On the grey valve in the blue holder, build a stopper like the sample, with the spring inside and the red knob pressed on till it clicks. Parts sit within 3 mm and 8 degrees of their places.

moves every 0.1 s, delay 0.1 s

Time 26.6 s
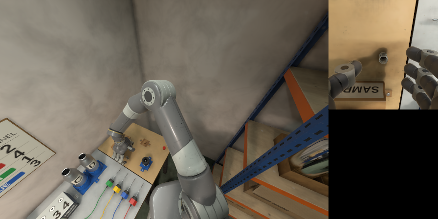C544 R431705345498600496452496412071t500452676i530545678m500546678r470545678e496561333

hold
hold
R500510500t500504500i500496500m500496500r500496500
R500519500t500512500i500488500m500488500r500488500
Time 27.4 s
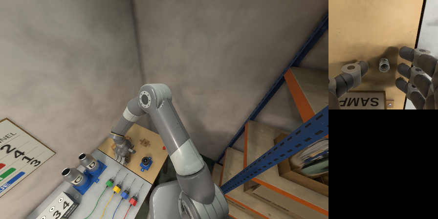C544 R431714345498600496452496413041t500466676i530530678m500531678r470530678e492567335

Rt500502500i500498500m500497500r500498500
Rt500502500i500499500r500499500
Rt500507498i500495499m500495499r500495499
Rt500503500i500497500m500497500r500497500
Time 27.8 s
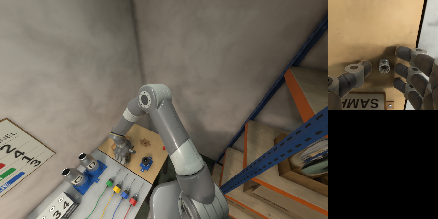C544 R431714345498600496452496412034t500470676i530527678m500528678r470528678e492567335

Rt500503500m500498500r500499500
Ri500498500m500498500r500499500
Rt500509500i500495500m500495500r500491500
Rt500504500m500495500r500490500
Rt500504500i500495500m500495500r500496500
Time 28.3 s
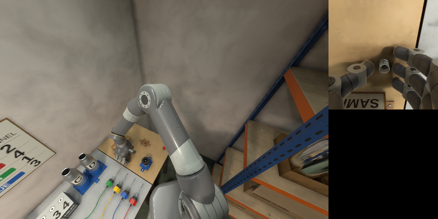C544 R431714345498600496452496412024t500476676i530523678m500523678r470522678e492567335

Rt500504500i500495500m500495500r500497500
Rt500501500i500499500m500499500r500499500
Rt500504499i500499499m500499499r500497499
Rt500501500i500499500m500499500r500501500
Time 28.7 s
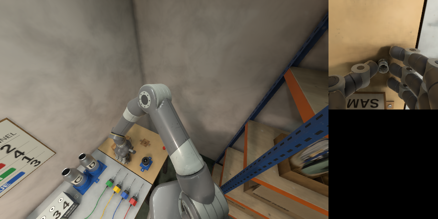C544 R431714345498600496452496412017t500479676i530519678m500519678r470518678e492567335

Rt500503499i500498500m500498500r500499500
Rt500503499i500498500m500497500
R501497499m500497499
R502491499t500503499i500498500m500497499r500499500
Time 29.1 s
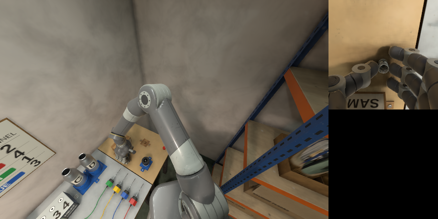C544 R431713345498600496452496412015t500481675i530517678m500519678r470517678e492566335

R507485498r500499500
R516479496m500497499
R526476493m500496499r500499500
R534475491
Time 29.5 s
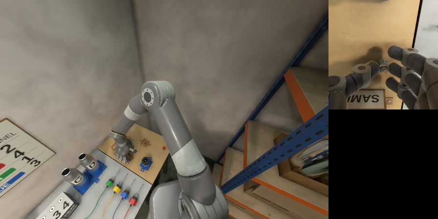C544 R436706344498600497452496412014t500481675i530515678m500518678r470516678e499558332

R539477489
R542479488
R542481488
R540483489
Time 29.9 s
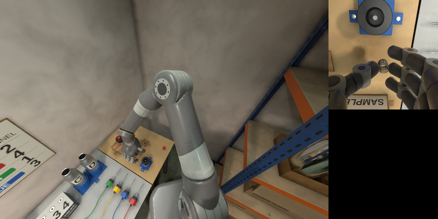C544 R453696339498600497452496412014t500481675i530515678m500518678r470515678e513545324

R534486490
R525489493
R516493496
R507498498
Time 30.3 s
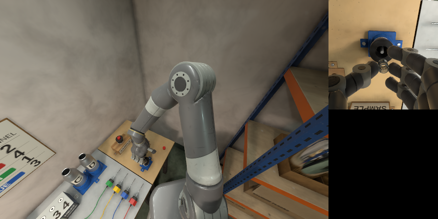C544 R467690335498600497452496412014t500481675i530515678m500518678r470515678e521539317

hold
hold
hold
R500506500498500500500
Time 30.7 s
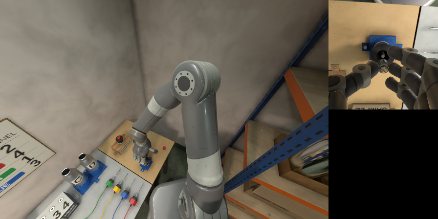C544 R468690334498600496452496412014t500481675i530515678m500518678r470515678e521539317

R500513500497500501500
R500514501498500501500
R500511500499500500500
R500508499
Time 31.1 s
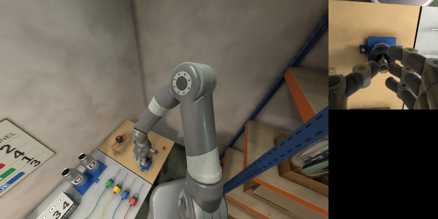C544 R468695334497600493452493413014t500481675i530515678m500518678r470515678e520543322

R500507500
R500506500
R500505500
R501503500
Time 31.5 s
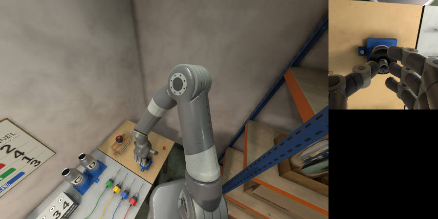C544 R468698334498600493452493413014t500481675i530515678m500518678r470515678e518545324

hold
hold
Rm500495499
Rt500502500m500497499
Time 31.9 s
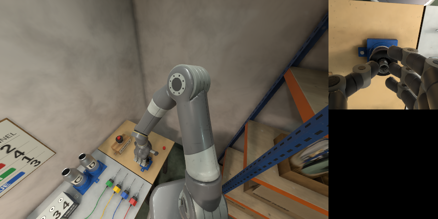C544 R468698335497600493452493413014t500481675i530515678m500518678r470515678e518545324

Rt500501500m500499500
Rt500499500i500501500m500501500r500501500
Rt500498500i500503500m500502500r500503500
Rt500496500i500504500m500503500r500504500
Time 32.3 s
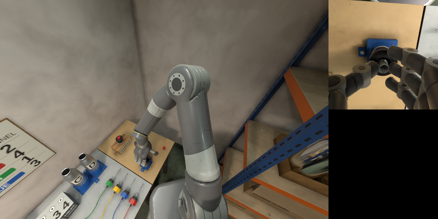C544 R468698334498600493452493413016t500481675i530516678m500519679r470516678e518545324

Rt500495500i500505500m500504500r500505500
Rt500487500i500511500m500509499r500511500
Rt500486500i500510500
Rt500487501m500506500r500508501
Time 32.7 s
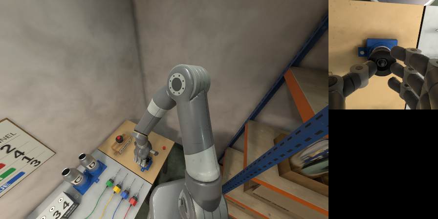C544 R468698334498600493452493413030t500473675i530524678m500526678r470524678e518545324

Rt500496500
R500499500t500501500
R502491502t500503500i500501500
R506483505
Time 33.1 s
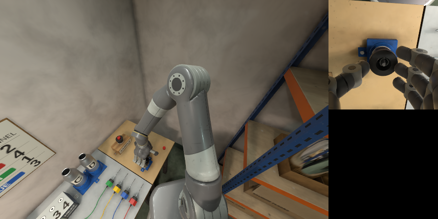C544 R468698334498600493452493413040t500466675i530529678m500529678r470529678e520544323

R515482514500501500500
R524486523501502500500
R532493530501504500500
R537501533501506500500
